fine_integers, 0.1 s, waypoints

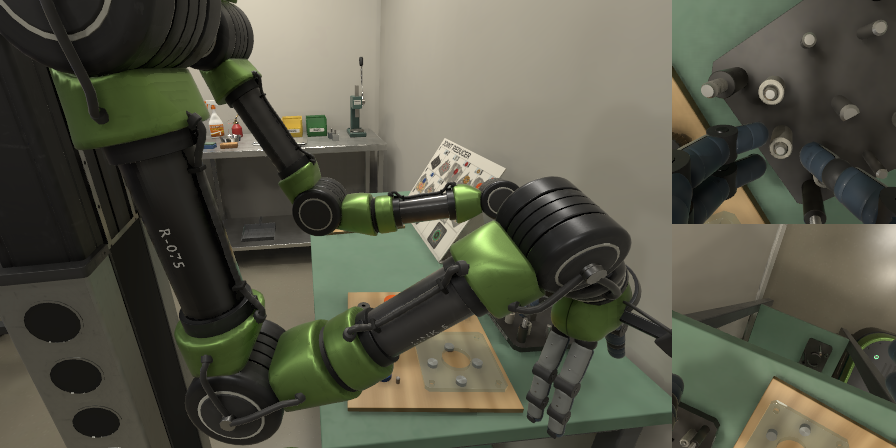R 515 -281 171, 17 -2 -98, -91 -38 -15, 126, tips 0 -75 146, 12 74 147, -12 74 147. L 630 -6 53, -2 5 -100, 74 -67 -4, 20, tips 0 19 146, 12 -18 146, -12 -18 146. Base. Camera 191 -540 515, 13 90 -41, 99 -16 -3
51462,-28141,17115,-25347,17089,-2396,12610,0,-7489,14557,1152,7370,14671,-1152,7369,14672,62960,-557,5335,-28245,-12593,-18,2025,0,1901,14557,1151,-1834,14642,-1152,-1834,14638,0,0,0

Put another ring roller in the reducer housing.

51464,-28130,17116,-25496,16923,-2352,12610,0,-7483,14560,1152,7360,14675,-1151,7360,14675,62079,1150,8753,-28240,-12581,-11,1957,0,1909,14553,1152,-1793,14634,-1152,-1816,14638,2,-18,-3
